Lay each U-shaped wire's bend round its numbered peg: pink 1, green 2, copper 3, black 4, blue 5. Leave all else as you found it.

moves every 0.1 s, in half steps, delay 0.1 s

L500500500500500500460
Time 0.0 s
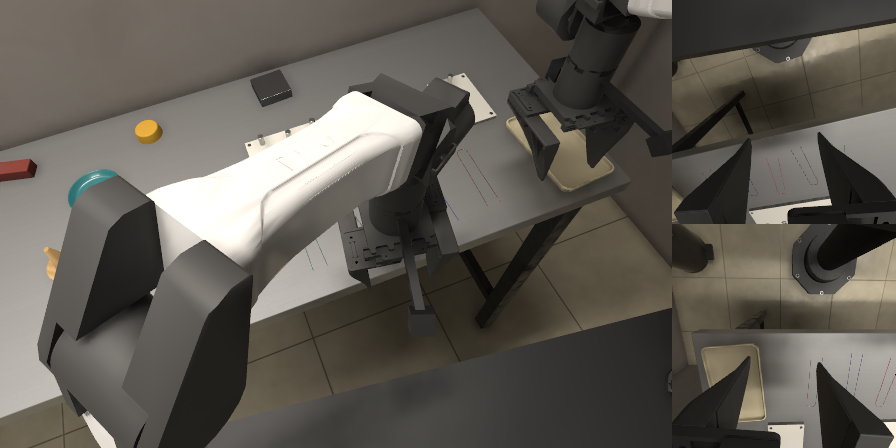C560 R575633347499600500403499477075 L511632308500600501402500479075

L498506511496500500460
L496516527487502501460
L495530553482502503473
L494544584478500504500
L492556606478496504500
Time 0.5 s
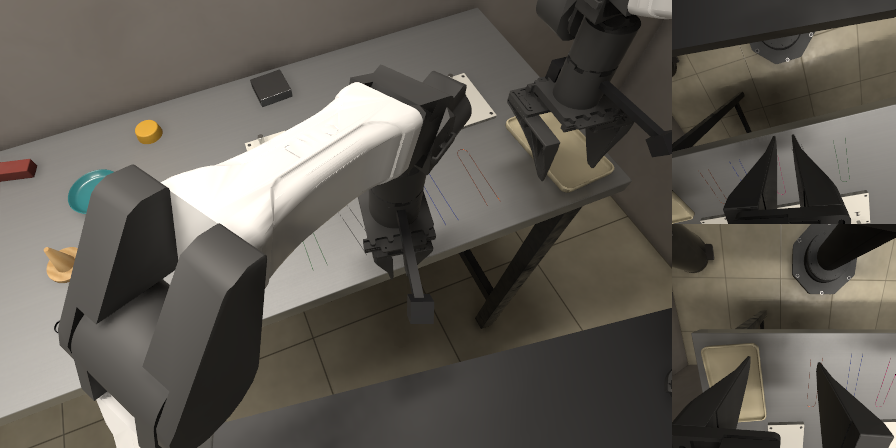C560 R575633347499600500403499477075 L511633311499600499402499479018

L494560616479496502500
L496564611485496500500
L504570597490498497500
L505570567494498496500
L509568539497500497500
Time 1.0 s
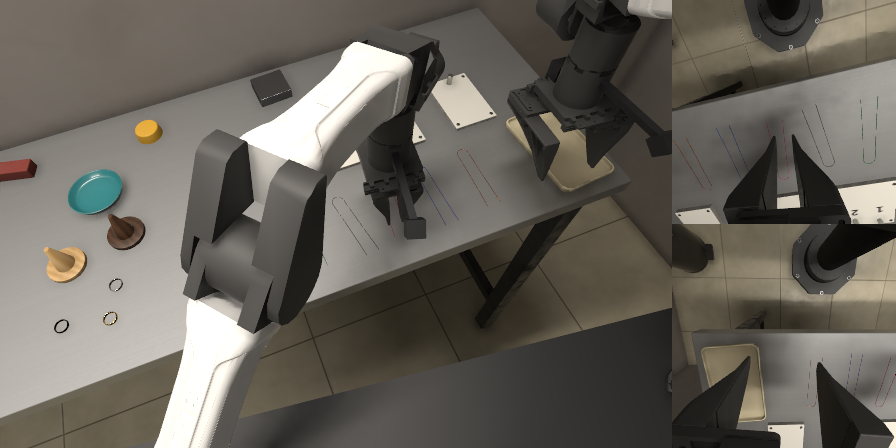C560 R575633347499600500403499477075 L511645336499600494403498474018

L507554519499502496500
L510536513
hold
hold
L499532492492502501491
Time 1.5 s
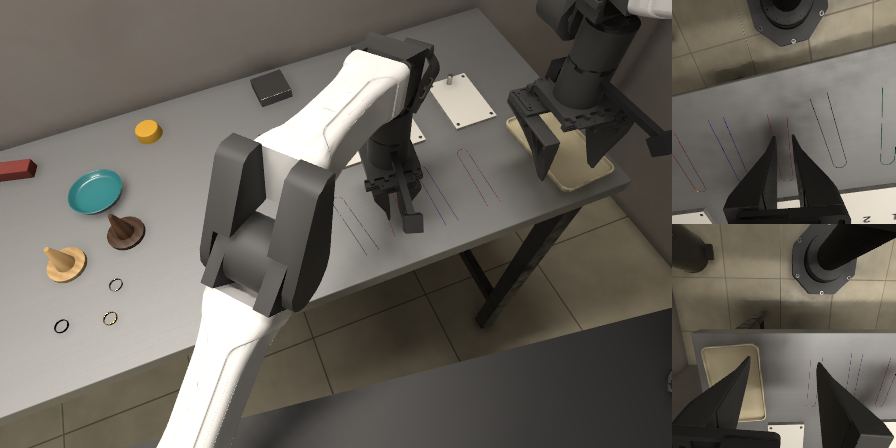C560 R575633347499600500403499477075 L513649340501600496403500474018

L492540473484502504500
L488546458477500507500
L488554453473496508500
L494554462477494507500
L505552474484496504500
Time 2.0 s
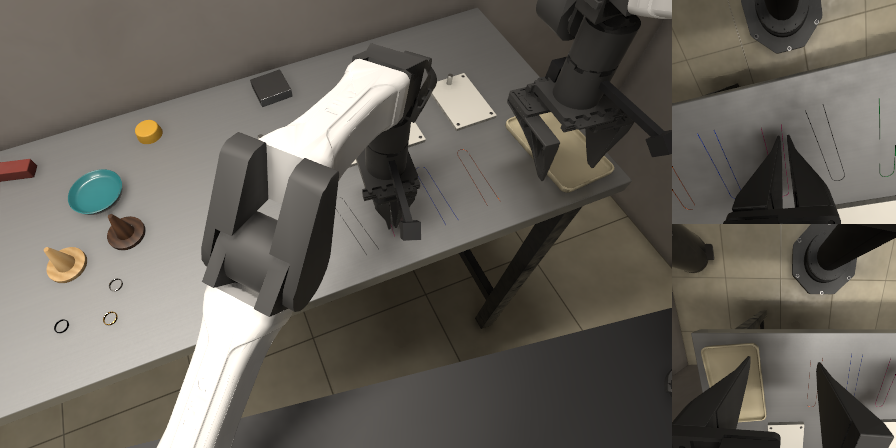C560 R575633347499600500403499477075 L512652338499600492403497474007

L516550487494498500500
L515544490
L512544491496500501500
L508542493
L504544494
L503548492
L502552495
L502556495
L500558496
L500562496
L500564494494500502500
L500566494
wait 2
L496536489491500504500
L494514485490500506500
L496514489491500506500
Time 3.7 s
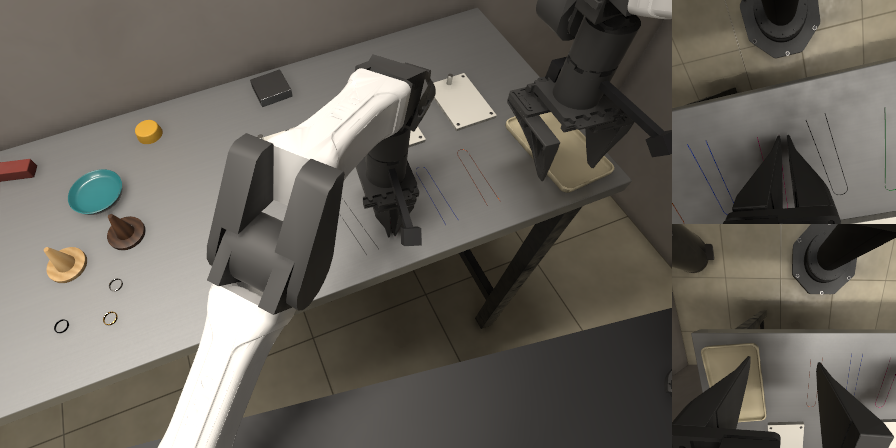C560 R575633347499600500403499477075 L512655337498599490404496473007

L500520494
L500524496
L501526497494500502500
hold
hold
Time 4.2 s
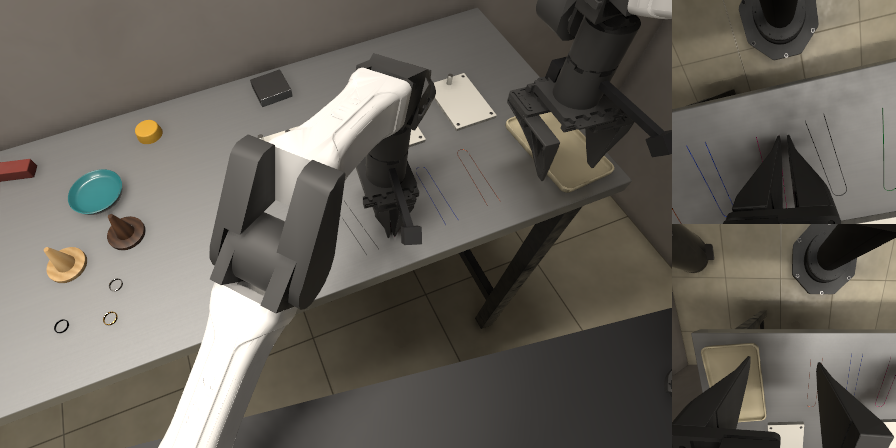C560 R575633347499600500403499477075 L512654337498599488404495473007

L500526496496500501493
hold
hold
hold
L503530503498500501509
L510538513502500499500
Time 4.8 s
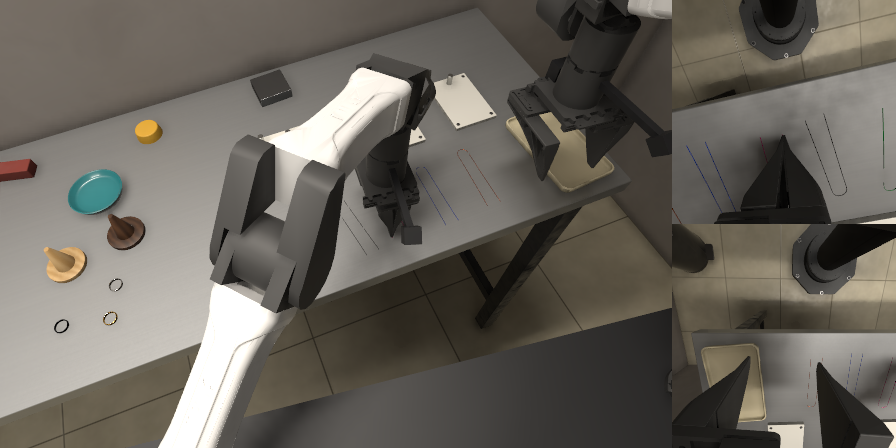C560 R575633347499600500403499477075 L512655337498599488404495473000

L511544517504500499500
L510546513
L506552509500500500500
L503560501496500501500
L500562500
hold
hold
L502562499497500503500
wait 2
L499538496496498506500
L498520494497498510500
L504526505503498507500
L510536515509498505500
L510544515
L509548512506500504500
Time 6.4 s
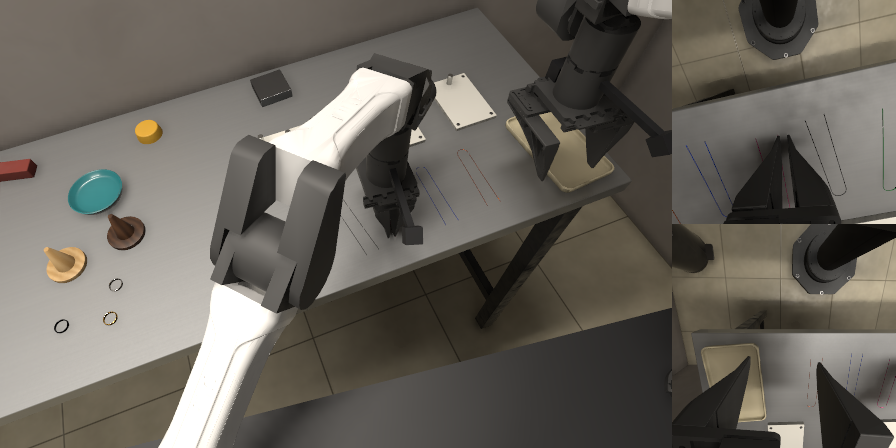C560 R575633347499600500403499477075 L512655337497599489404494473008

L505556507502500506500
L503560501500500506500
L501562502
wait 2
L496536495496504506500
L495510493497508503500
L508484503506508493500
L518470514512508487500
L516504507505506490500
L508542499497504497500
L505552496
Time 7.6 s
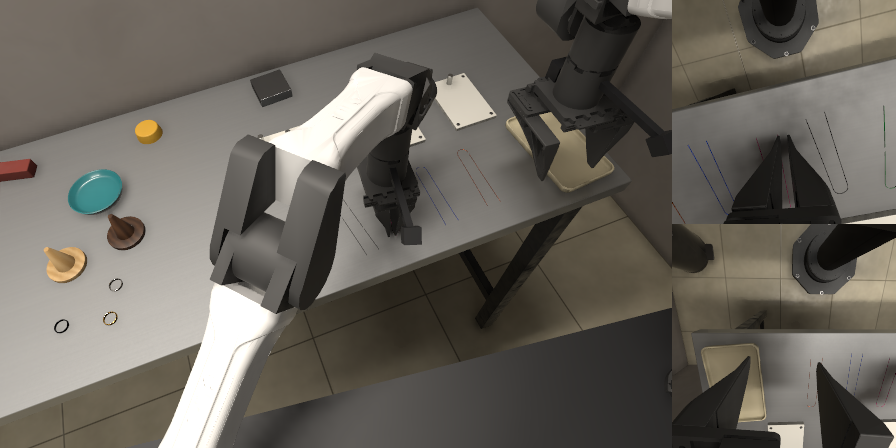C560 R575633347499600500403499477075 L512654338498599490403496475008

L503554497
L502556495
L503558497
L503558497
hold
hold
L497536493496504506500
L494518491497504510500
L501524502501500508500
L509536512506496504500
L509542512
L507546508502498506500
L503554503500498506500
L500558500498498507500
L499560498
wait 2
L499536496496498506500
L495518493494498507500
L499522492
L504530494
L508540503499498503500
L511546513503500501500
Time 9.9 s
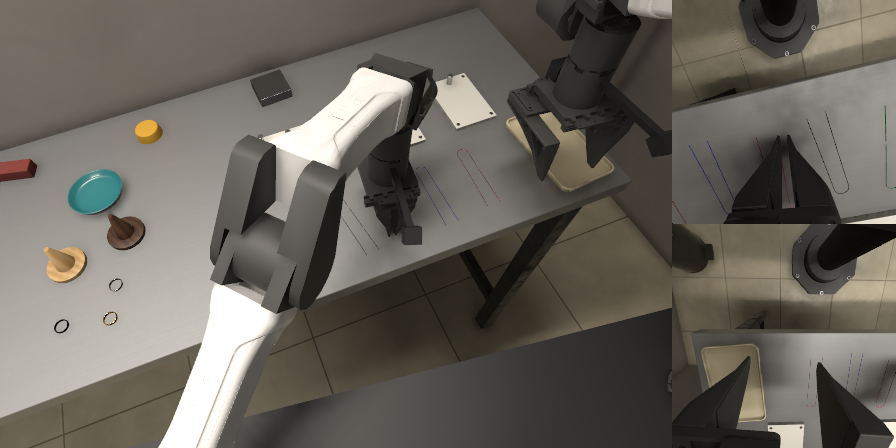C560 R575633347499600500403499477075 L512655338498599490403495474008

L509548512
L507552508501500502500
L507552506499500503500
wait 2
L508504510507500497500
L510460513517500493500
L510436513518500491500
L509426512
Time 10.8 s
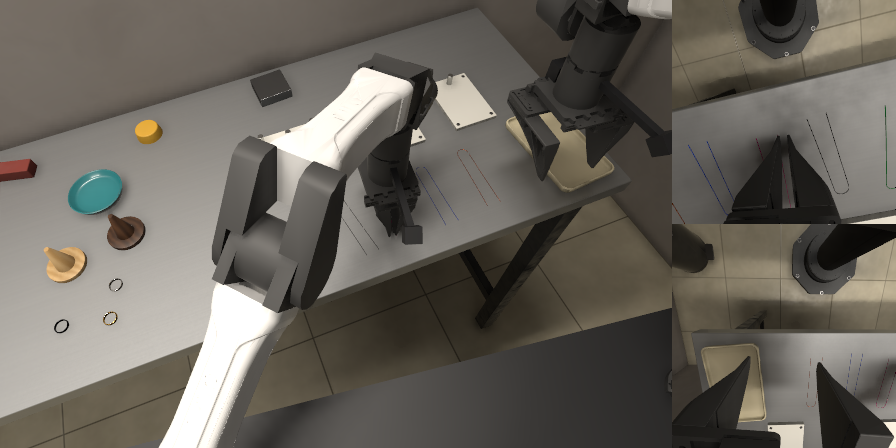C560 R575633347499600500403499477075 L513654338499600491403496474008

L506450510509502496500
L507480512507504497500
L501520502500504500500
L493556488490504506500
L492562486
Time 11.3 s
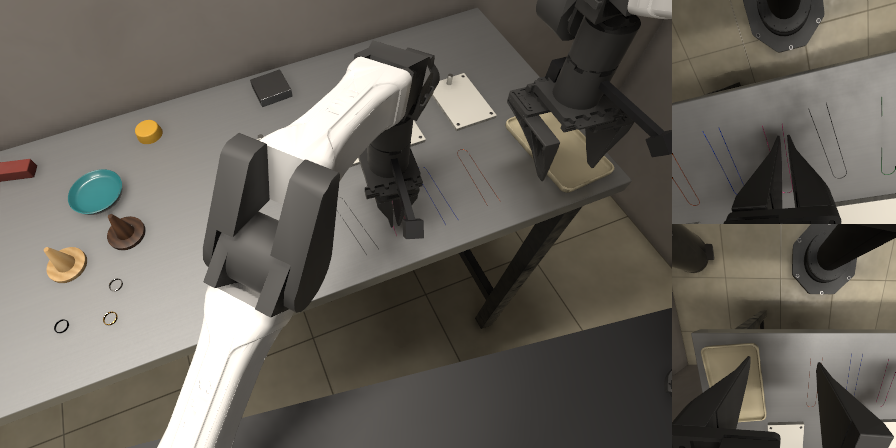C560 R575633347499600500403499477075 L513650339500600494403499474008

hold
hold
hold
L502530499497496503500
L506532504499490503500
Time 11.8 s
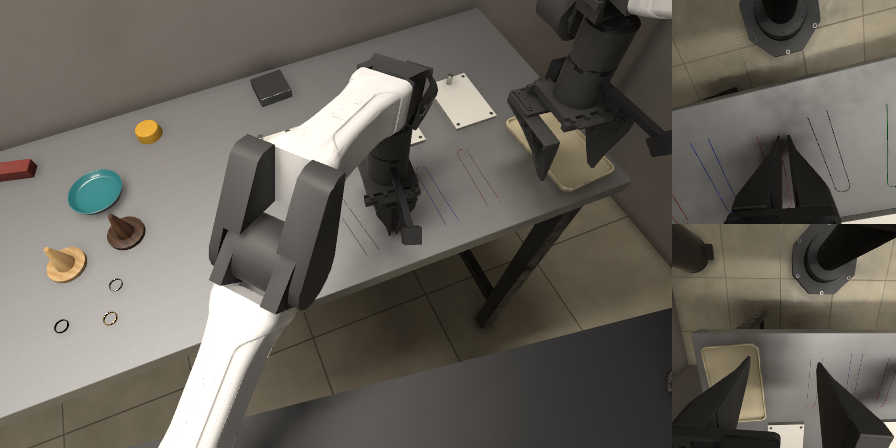C560 R575633347499600500403499477075 L513654338499600491403496475008

L507534506499488503500
L506536504
L505540502497492503500
L503542501
L502546499495496504500
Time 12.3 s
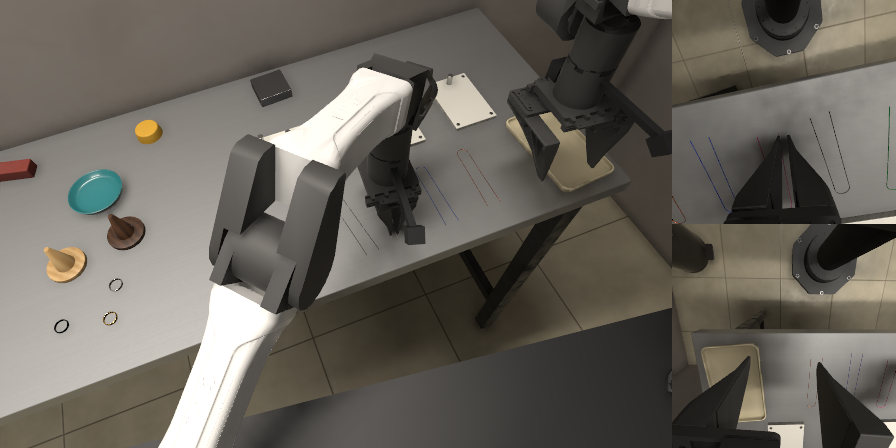C560 R575633347499600500403499477075 L513655338499600491404496471008

L499550498
L499552498
L499556496493498505500
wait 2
L503508503502498499500
L507468512511498496500
L512454519514498492500
L515446526516498492500
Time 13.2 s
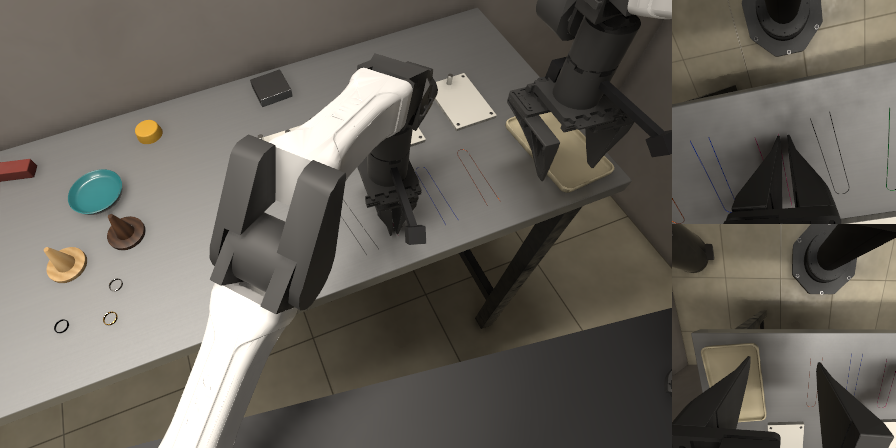C560 R575633347499600500403499477075 L513655338499600491404496471008

L516444530518500491500
L516444530
L516446530518500491500
L514450525
L510454520
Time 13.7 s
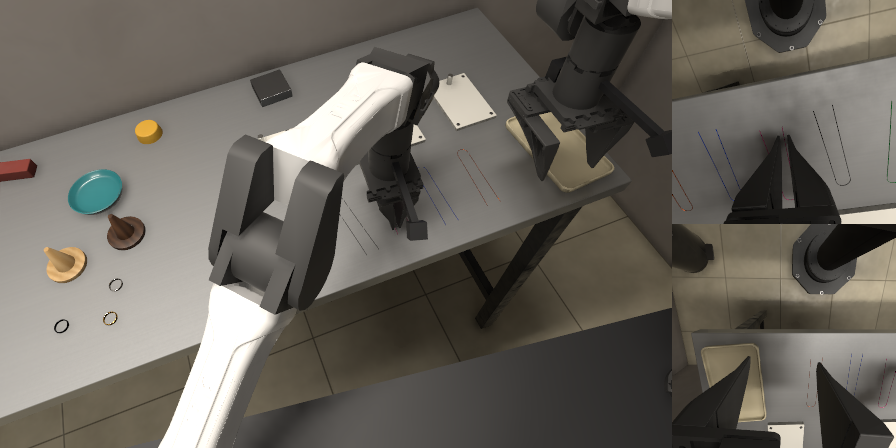C560 R575633347499600500403499477075 L514652340500600494404499471008

L509456518513500495500
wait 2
L504492505504496499500
L501520497497492503500
L500534494493492505500
L500540494493492505500
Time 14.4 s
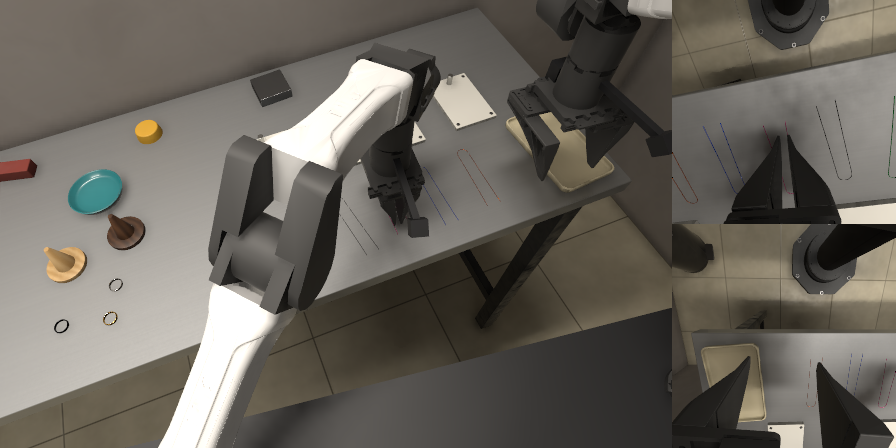C560 R575633347499600500403499477075 L515651341501600495404500471008

L497544493491494506500
L496548491
L496548491491496506500
L496546491
L497542493493498505500
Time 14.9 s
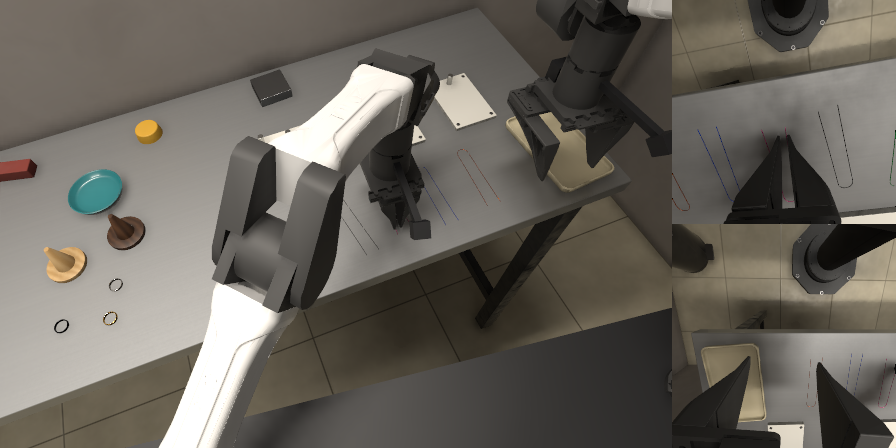C560 R575633347499600500403499477075 L514654341500600493405498468008

L497544493491498506500
L496546491
L496548491491498506500
hold
hold
L496550489490498506497
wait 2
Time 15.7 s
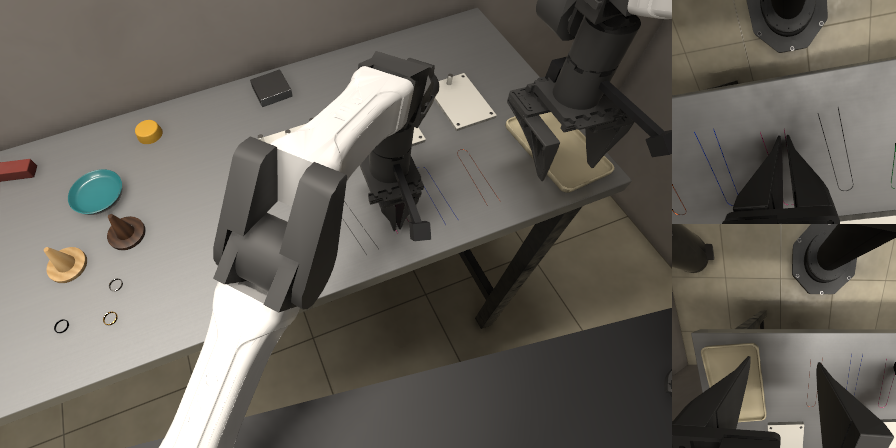C560 R575633347499600500403499477075 L514655341499600492405497468001

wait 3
L502506506502502493500
L507464523514506482500
L493440537520510469500
L478424547526512456500
L452420549526514445500
L434424552528512435500
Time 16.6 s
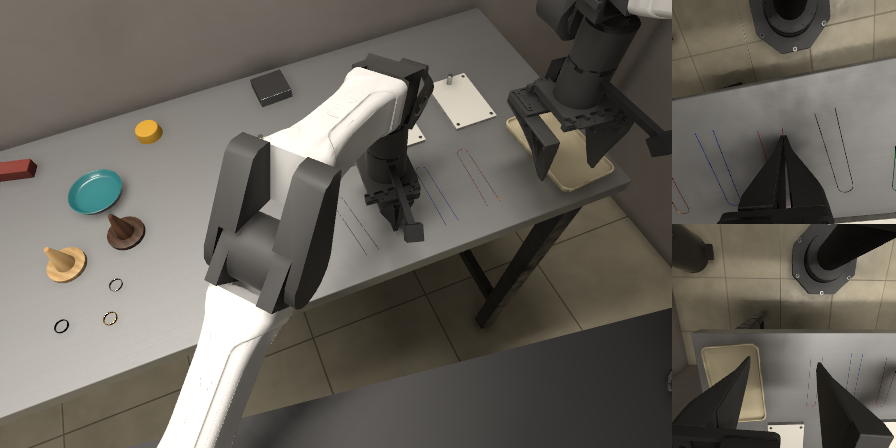C560 R575633347499600500403499477075 L514652342506600496405505470001

L426434548527514431500
L427450539524516430500
L434454534522518431500
L440454532522518431500
L440466528514514432500
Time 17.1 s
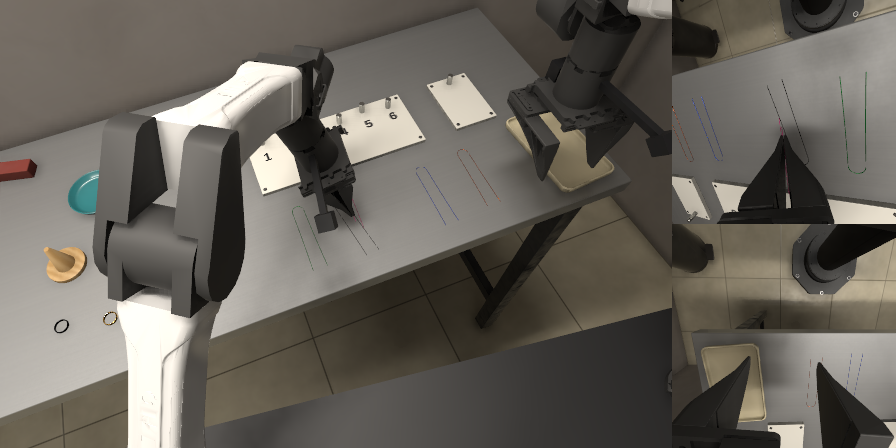C560 R575633347499600500403499477075 L499646347533594503410533471001

L437480525506512433500
L430480530506508438500
L425480540510504443500
L423498534504498460500
L426510525498492477500
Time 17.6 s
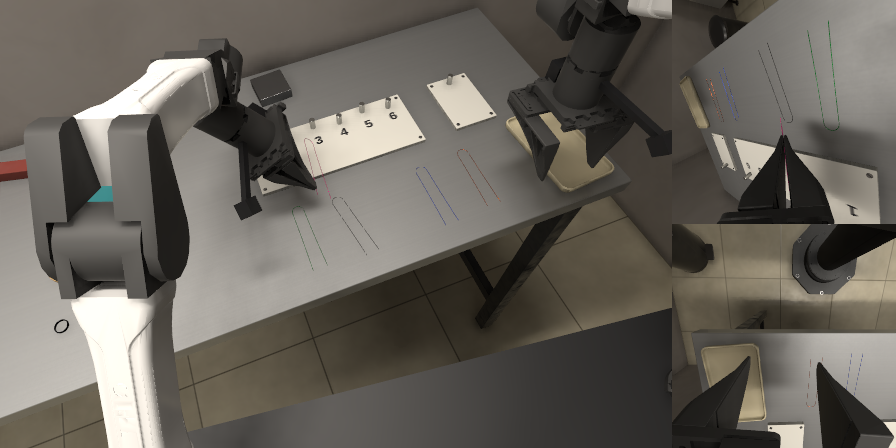C560 R575633347499600500403499477075 L483642354564577508426564477001

L431518523493488494500
L436524523492486507500
L443524520489482511500
L447526519487480511500
L451528517487480510500
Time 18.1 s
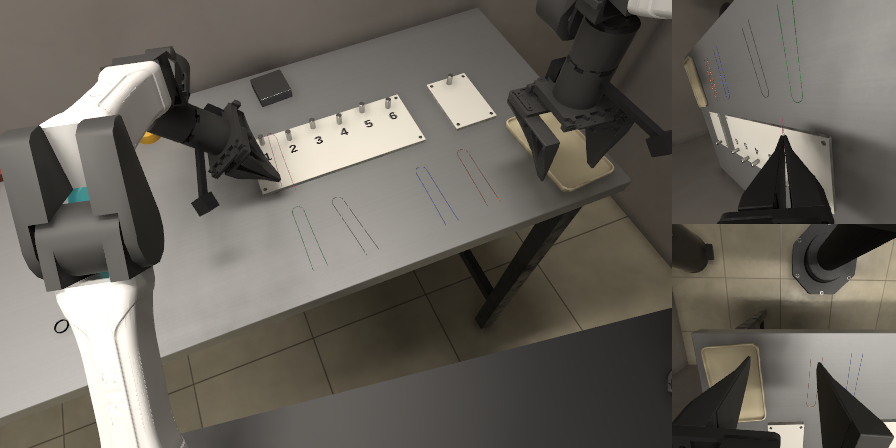C560 R575633347499600500403499477075 L469643359568573513432568472001

L453526518488484509500
L461524515
hold
L485518500
hold
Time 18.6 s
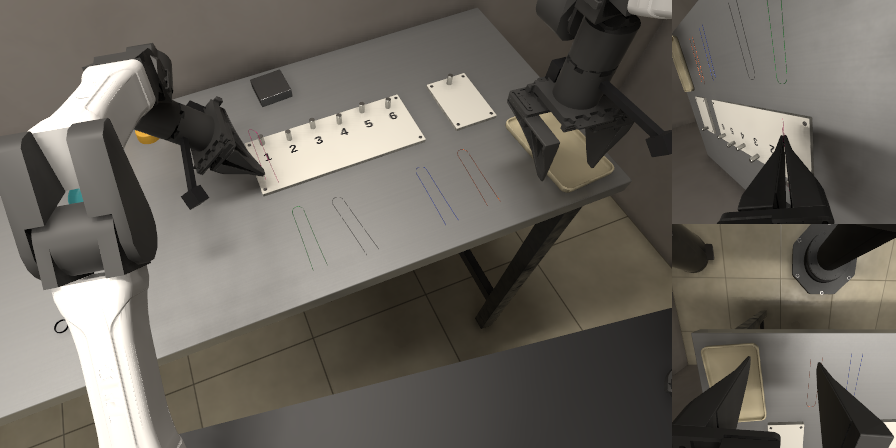C560 R575633347499600500403499477075 L463644363564575516432565465001

hold
L494520496493496503500
hold
hold
hold
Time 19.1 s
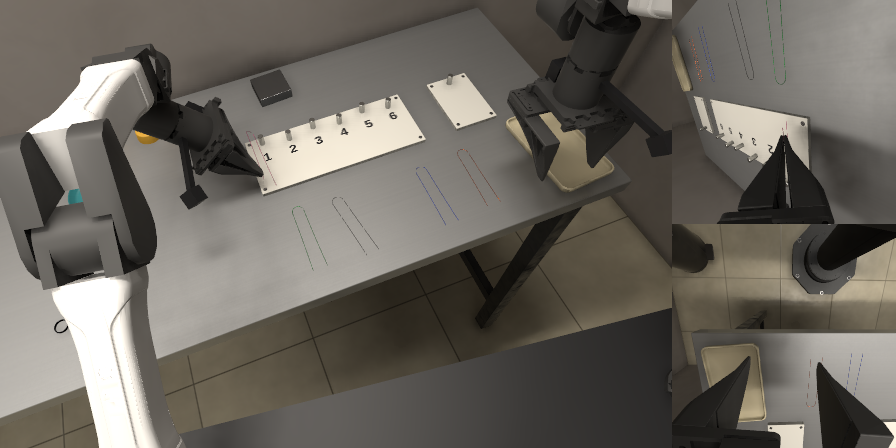C560 R575633347499600500403499477075 L462644362564575516432565465001

hold
hold
hold
hold
hold
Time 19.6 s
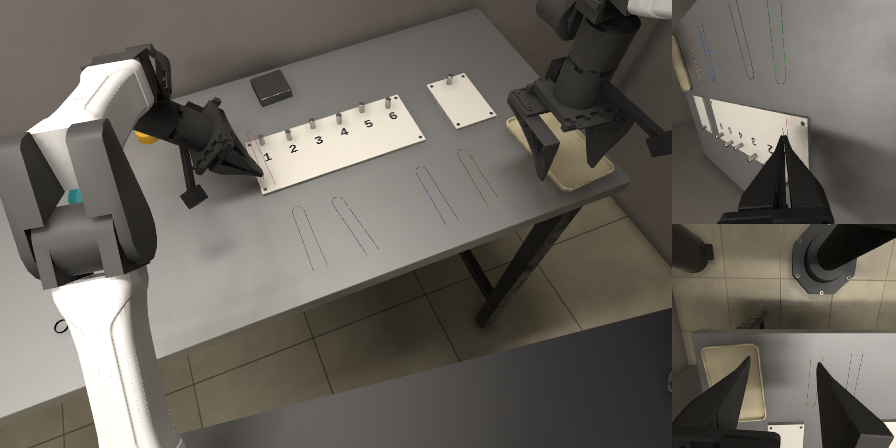C560 R575633347499600500403499477075 L462644363564576516432564464001

hold
hold
hold
hold
hold
hold
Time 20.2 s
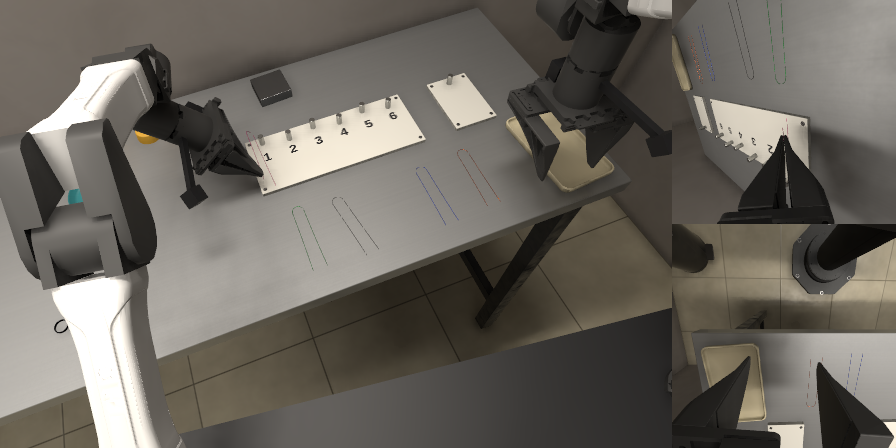C560 R575633347499600500403499477075 L462644363564576516432564464001

hold
hold
hold
hold
hold
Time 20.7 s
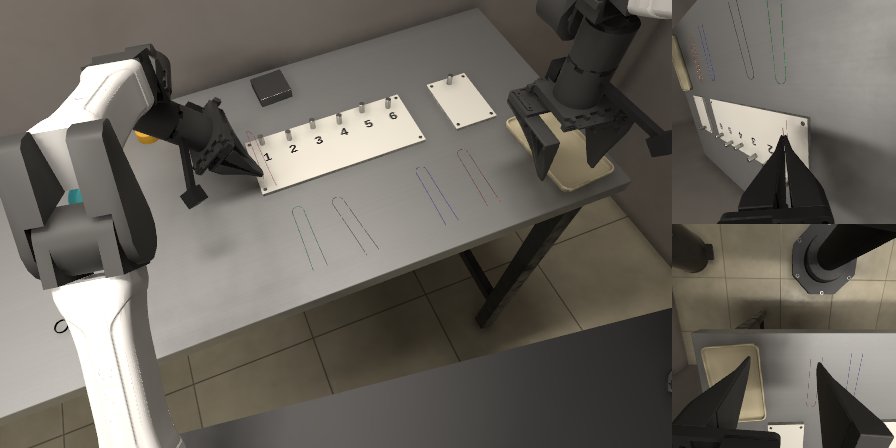C560 R575633347499600500403499477075 L462644363564576516432564464001

hold
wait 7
L505522496492500507500
L513526495491502514500
L516528496490502519500
L517528495491502521500
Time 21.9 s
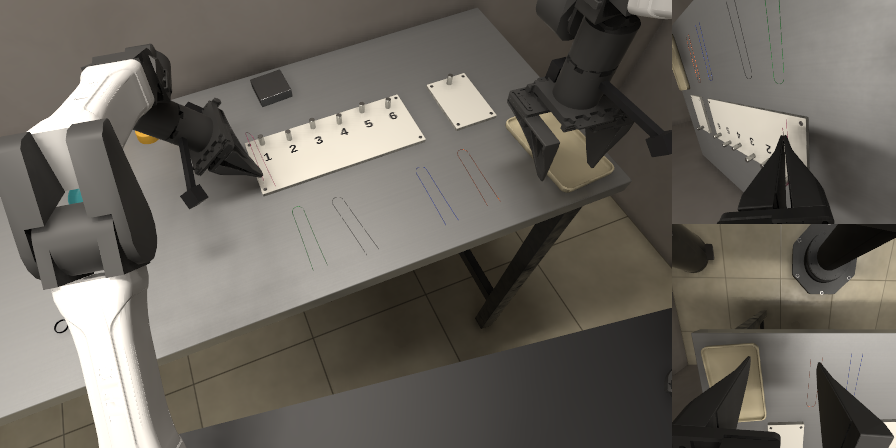C560 R575633347499600500403499477075 L463645362562577515431563464001

L518524497491502521500
L514522499491502521500
L511518502494500522500
L510516505495498519500
L517518506494498517500
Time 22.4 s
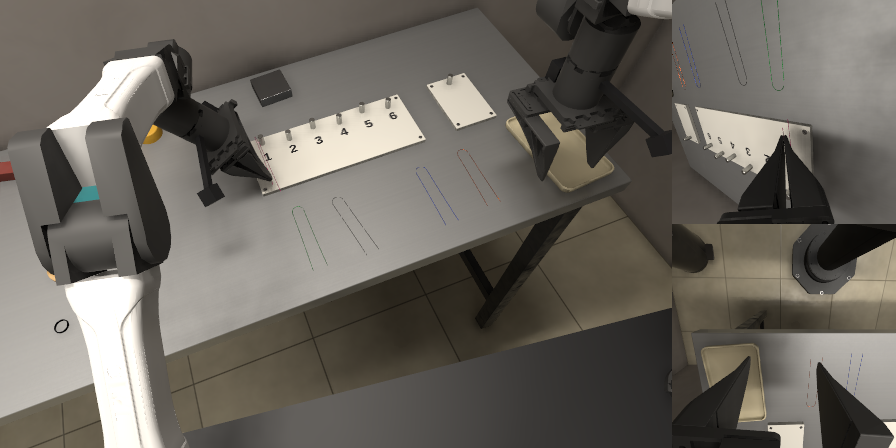C560 R575633347499600500403499477075 L466647362555583511425555464001

L524518506493498516500
L524520508495500515500
L521524505495500515500
L513528501492500514500
L504534500492498514500
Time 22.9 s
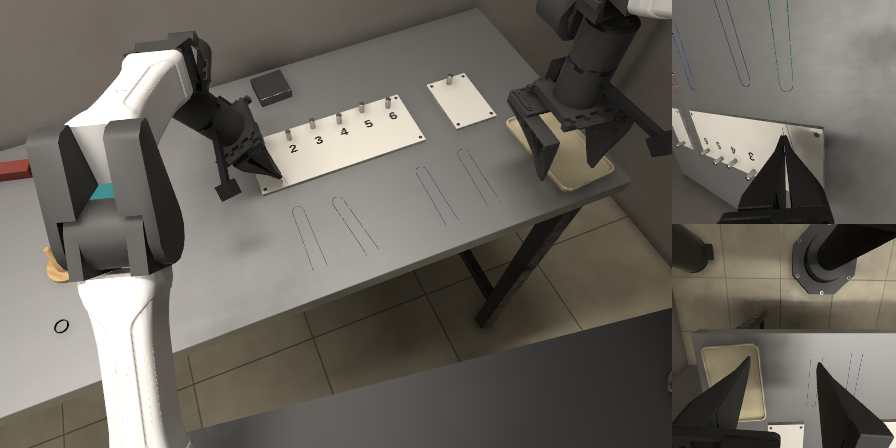C560 R575633347499600500403499477075 L470647363550586510421550464001

L498534501492498514500
L496536495491498514500
L499534496491498514500
L500532496492500514500
L505532496492500512500
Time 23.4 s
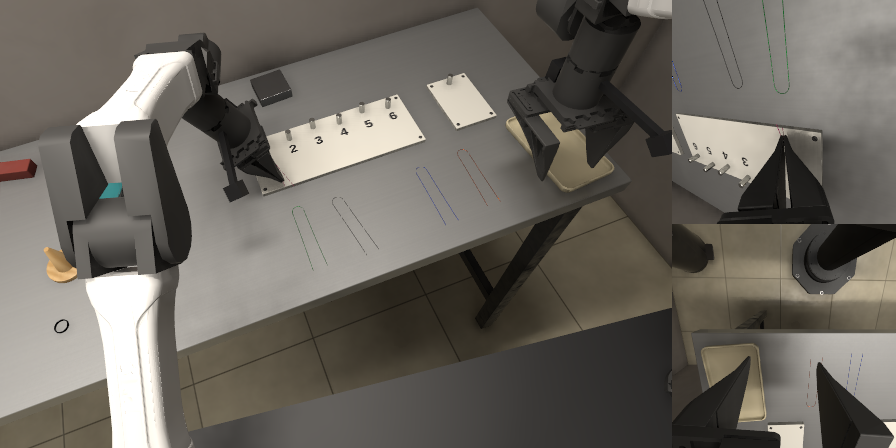C560 R575633347499600500403499477075 L470650363544589509418544463001

L507530495492500512500
L505528496
hold
hold
hold
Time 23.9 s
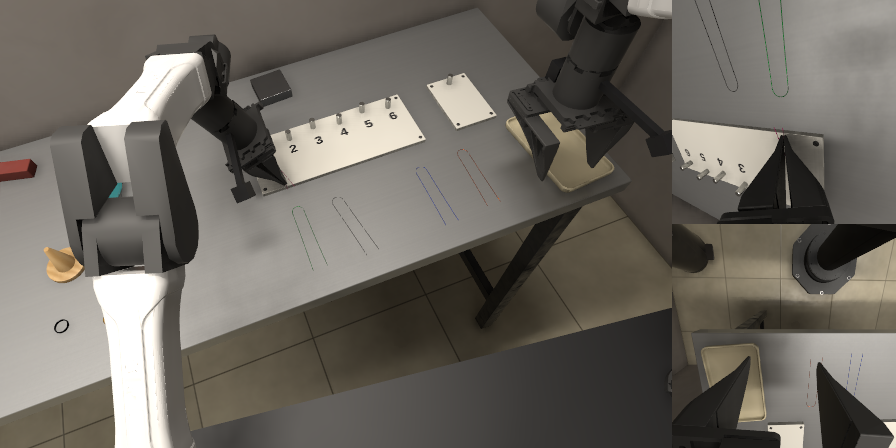C560 R575633347499600500403499477075 L471652363540591507416540463001

hold
L492484501506502493500
L485456506515504483500
L477450502515504479500
L478450498514504475500
L478442498513502473500
L490430502516500470500
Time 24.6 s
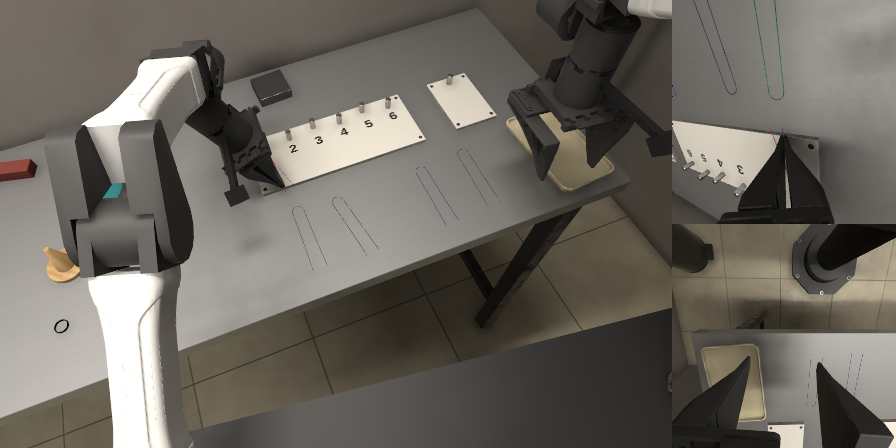C560 R575633347499600500403499477075 L469651363545589510418545464001

L500418504519502467500
L507414506520502464500
L509414512522500463500
L511418517525498465500
L518428523522494463500
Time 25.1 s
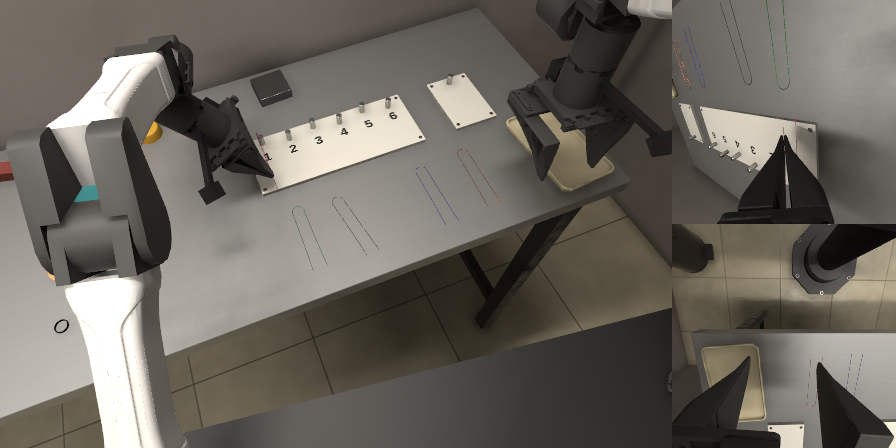C560 R575633347499600500403499477075 L466645362556582513425557465001

L529440525520492464500
L545450527520494464500
L557458525518498465500
L554464524520500469500
L545470521521500470500
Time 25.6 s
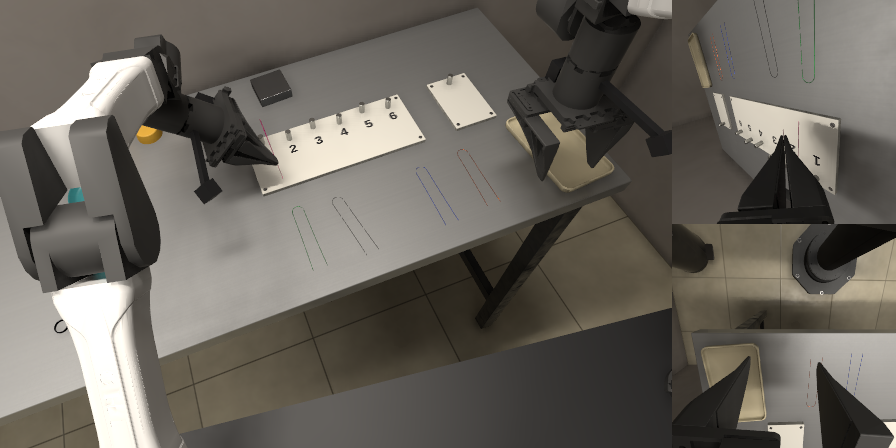C560 R575633347499600500403499477075 L470640364570569521438572468001

L536482516518500474500
L524494512513500478500
L509516507507498480500
L503534501500496483500
L499538498
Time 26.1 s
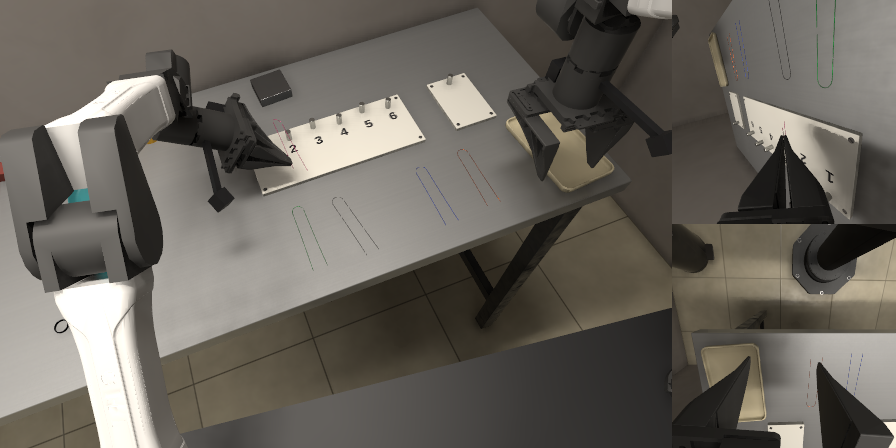C560 R575633347499600500403499477075 L475642366577559524448580471001

L500536496
hold
hold
hold
hold
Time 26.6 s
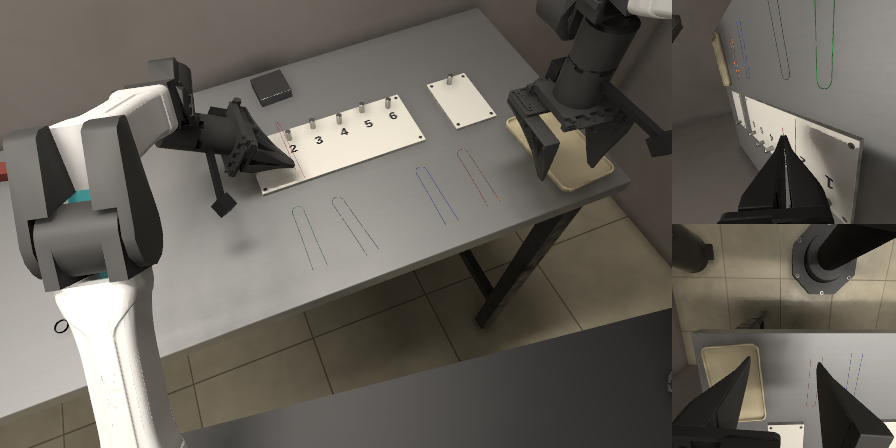C560 R575633347499600500403499477075 L475644366578556526450582472001

hold
hold
hold
hold
hold
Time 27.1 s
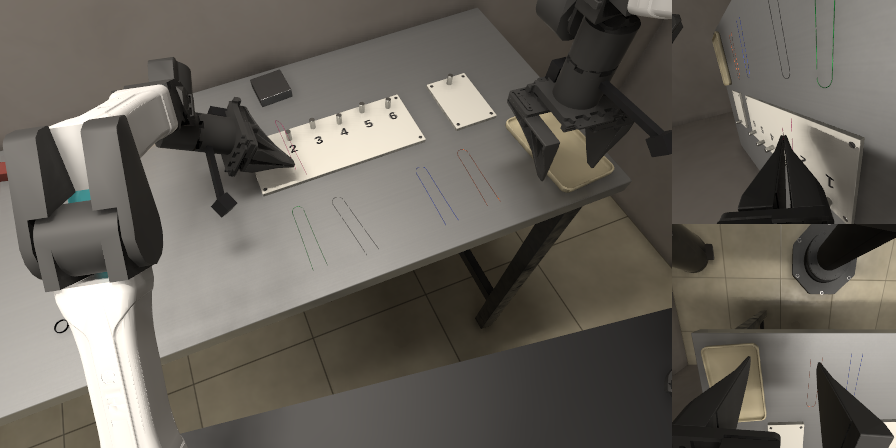C560 R575633347499600500403499477075 L475644366578556526450582472001

hold
hold
hold
L491524495493498492500
L481526497491494493500
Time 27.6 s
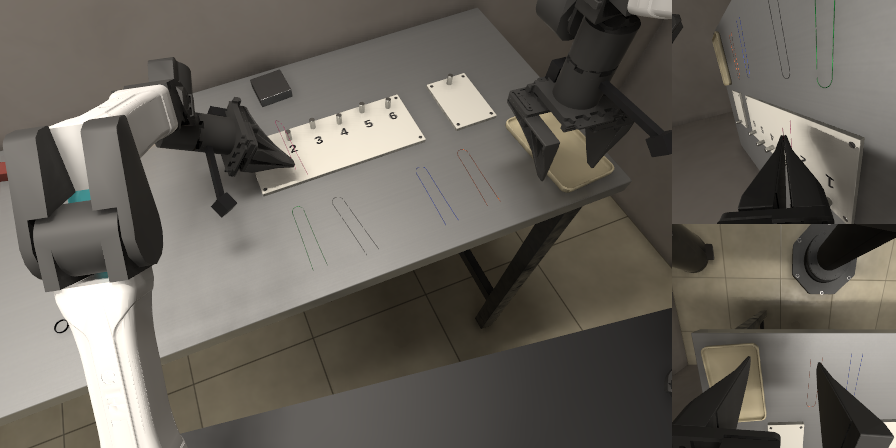C560 R575633347499600500403499477075 L475644366579556526450582472001

L471528496491492493500
L461532498491490493500
L458532497491490493500
L459534494491490493500
L468536489488492492500
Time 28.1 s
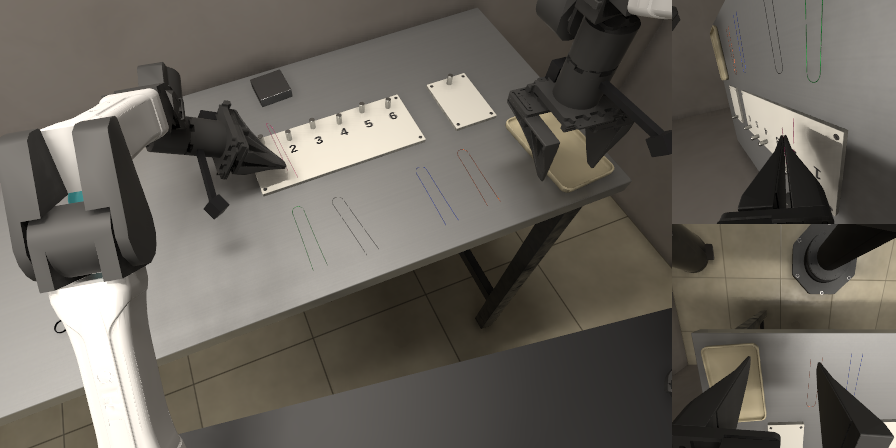C560 R575633347499600500403499477075 L470645367578556528452582469001

L476538483486494492500
L488540479486496492500
L496542474484498491500
L503544469484498491500
L507546467481500490500
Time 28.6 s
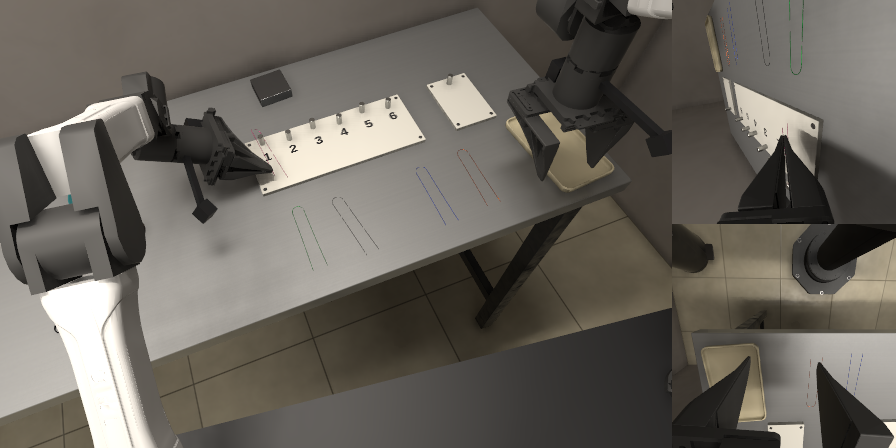C560 R575633347499600500403499477075 L465647367577556530454582465001

L507544469
L507540474486500491500
hold
hold
L505524485491500493500
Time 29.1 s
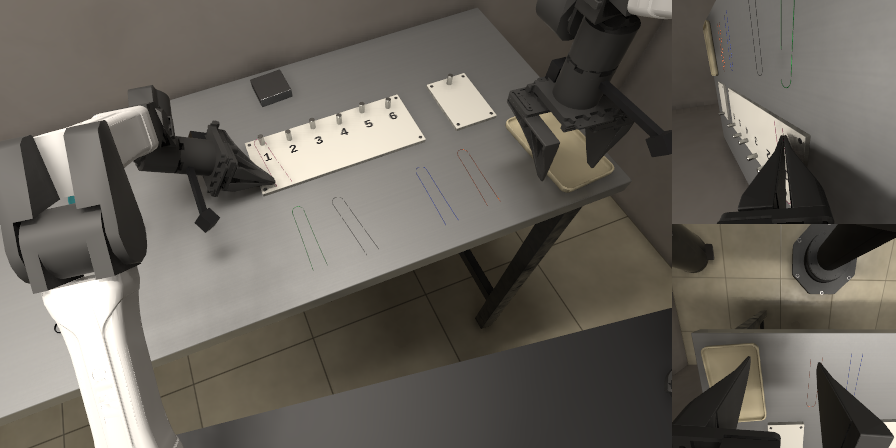C560 R575633347499600500403499477075 L466652363578557527455580461001

hold
hold
L503522486491500493509
hold
hold
hold
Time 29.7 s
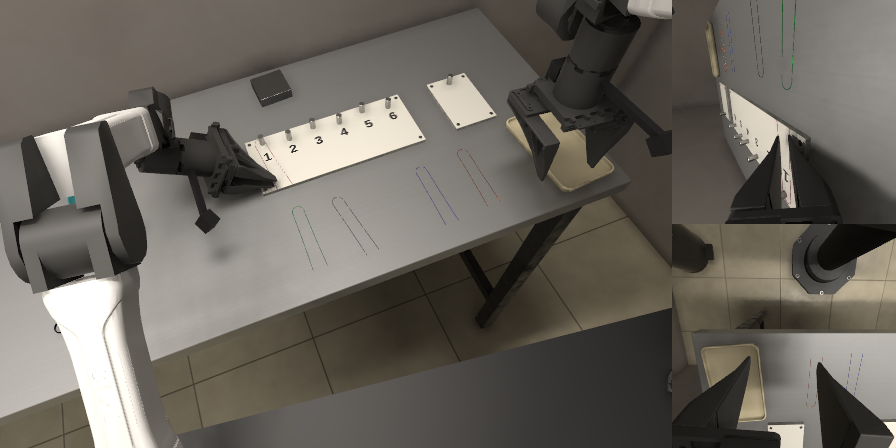C560 R575633347499600500403499477075 L466651363578556527456581461010

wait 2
L500478500506500500500
L497440503519502503500
L487428473520502512500
L482424436517502521490
L495432410507506534500
L510452399493506543500
L525478411482506552500
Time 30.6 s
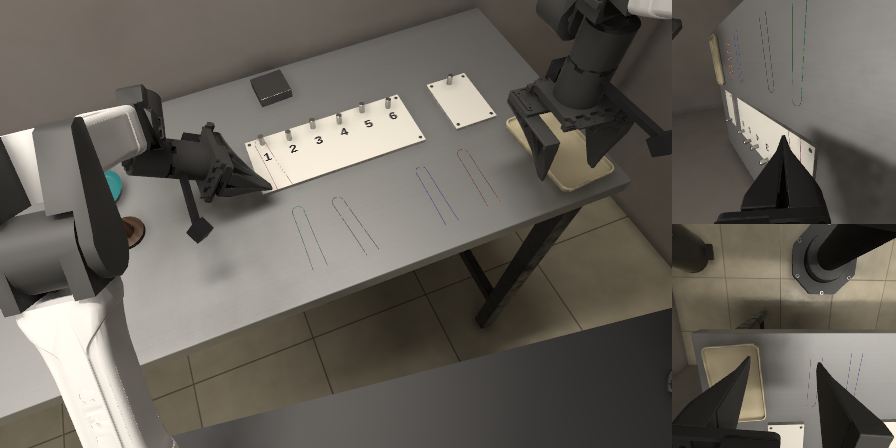C560 R575633347499600500403499477075 L467643354576560527451579464000

L534500418471504557500
L540510422466504561500
L537512425465502563518
L527506425468500566500
L521498427471500569500
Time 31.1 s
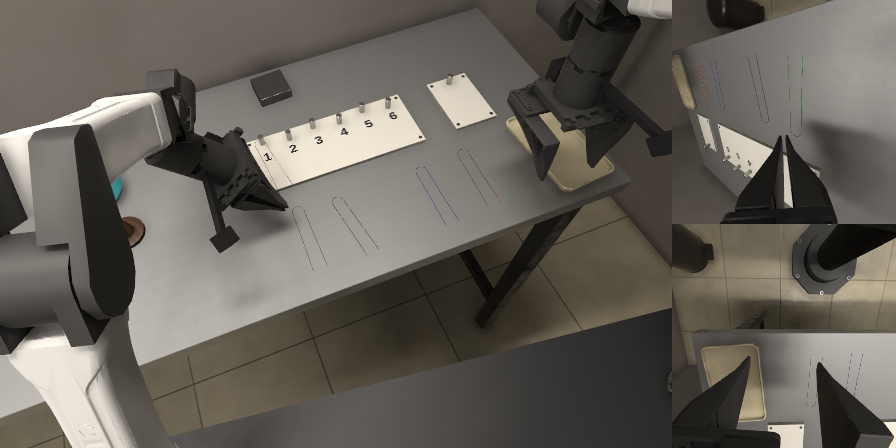C560 R575633347499600500403499477075 L475642342557581515429557459015

L520486441478500569500
L522480451480500570500
L522496451479500568500
L523514454479502566500
L523528461481502561500
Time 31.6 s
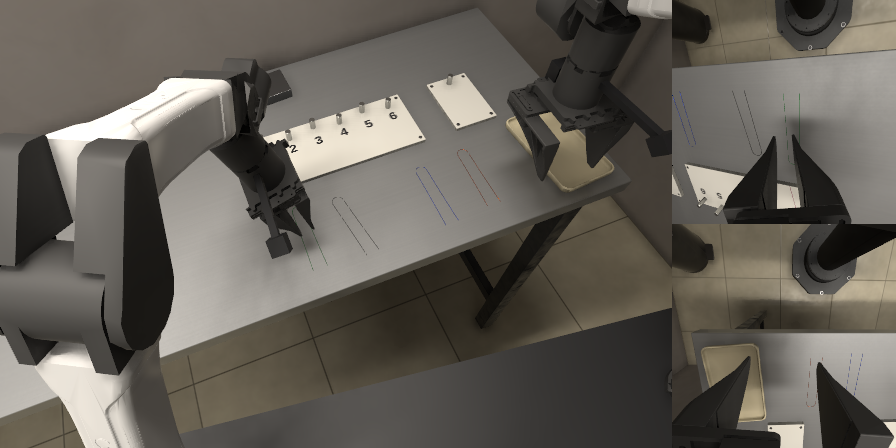C560 R575633347499600500403499477075 L482643333526597501412524458018

L521542466481502557500
L512564471483502543500
L501574476486500529500
L493560481
hold
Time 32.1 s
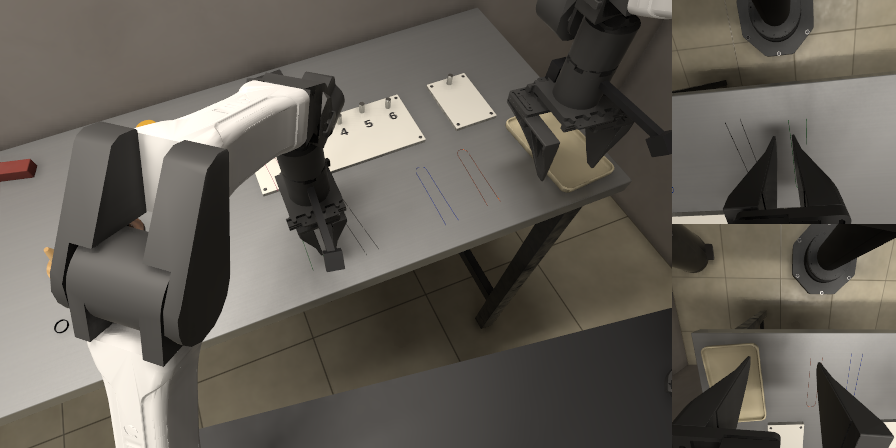C560 R575633347499600500403499477075 L488649327503600493408500461018

L491530493
hold
hold
hold
L494520496495498504500
hold
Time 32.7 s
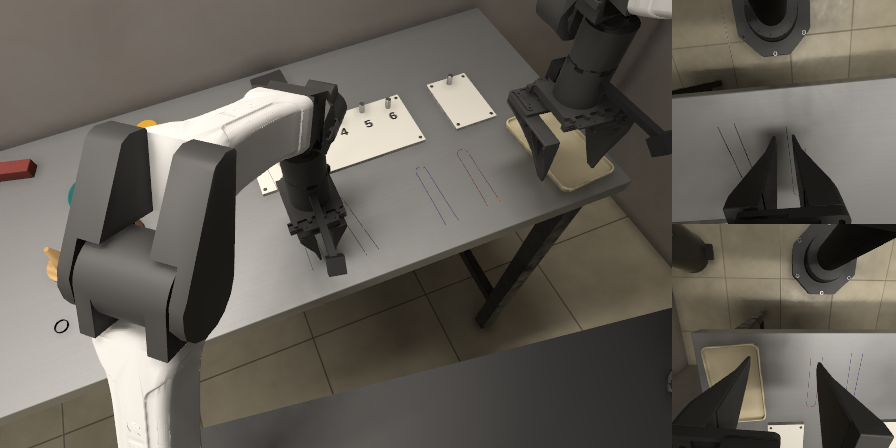C560 R575633347499600500403499477075 L487651327500600492408497461018

hold
L484530498497502503491
L477538501496504501500
L477542501
L480544497496502501500
L485542495
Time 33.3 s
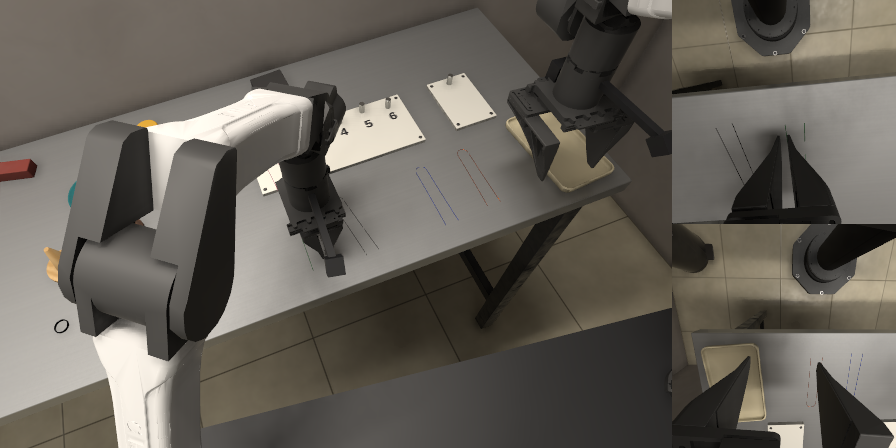C560 R575633347499600500403499477075 L487652327500600492408497461008

L493538492
L495534493496502501500
L497534493
hold
hold
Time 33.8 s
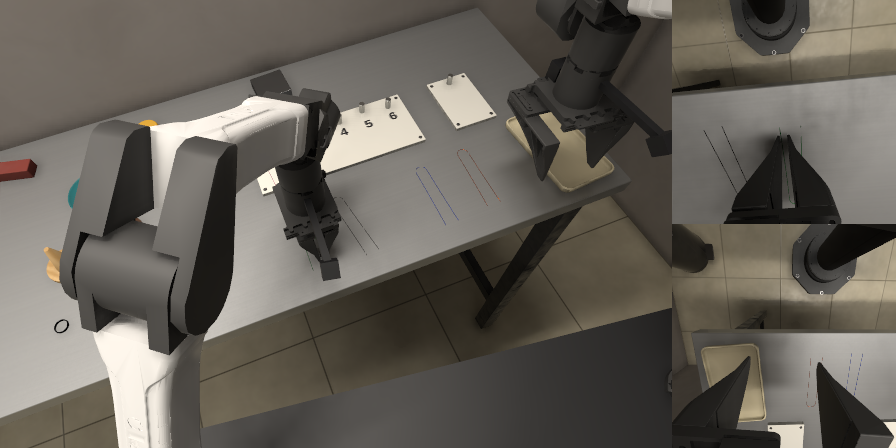C560 R575633347499600500403499477075 L485655327500600492408497461008

L494530491494502502497
hold
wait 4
L504482499502504489500
L512440508509506475500
L516410524515508462500
